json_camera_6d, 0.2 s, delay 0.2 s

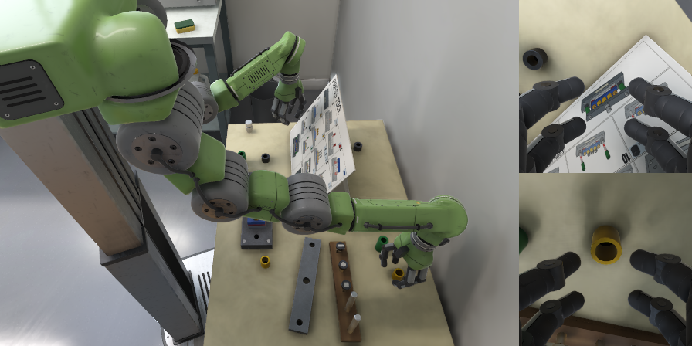R 363 259 897, -11 67 73, 32 72 -61, 37, tips 18 -26 147, 18 27 147, -18 27 147, -18 -26 147. L 100 -197 1166, 5 64 77, 74 -54 40, 33, tips 19 25 147, 18 -24 146, -18 -24 147, -18 24 146. Base. Camera 927, -5 -64 -77
{"right": {"position": [0.363, 0.259, 0.897], "rotation": [0.940, -0.166, 0.297, 0.321, 0.722, -0.613], "gripper": 0.037, "thumb": [0.018, -0.026, 0.147], "index": [0.018, 0.027, 0.147], "middle": [-0.018, 0.027, 0.147], "ring": [-0.018, -0.026, 0.147]}, "left": {"position": [0.100, -0.197, 1.166], "rotation": [-0.672, -0.549, 0.497, 0.739, -0.541, 0.402], "gripper": 0.033, "thumb": [0.019, 0.025, 0.147], "index": [0.018, -0.024, 0.146], "middle": [-0.018, -0.024, 0.147], "ring": [-0.018, 0.024, 0.146]}, "base": [0.000, 0.000, 0.000]}

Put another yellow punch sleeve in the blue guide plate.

{"right": {"position": [0.364, 0.273, 0.913], "rotation": [0.940, -0.167, 0.296, 0.321, 0.722, -0.613], "gripper": 0.037, "thumb": [0.018, -0.026, 0.147], "index": [0.018, 0.027, 0.147], "middle": [-0.018, 0.027, 0.147], "ring": [-0.018, -0.027, 0.147]}, "left": {"position": [0.100, -0.197, 1.165], "rotation": [-0.672, -0.548, 0.497, 0.739, -0.541, 0.402], "gripper": 0.033, "thumb": [0.019, 0.025, 0.147], "index": [0.018, -0.024, 0.146], "middle": [-0.018, -0.024, 0.146], "ring": [-0.018, 0.024, 0.146]}, "base": [0.000, 0.000, 0.000]}
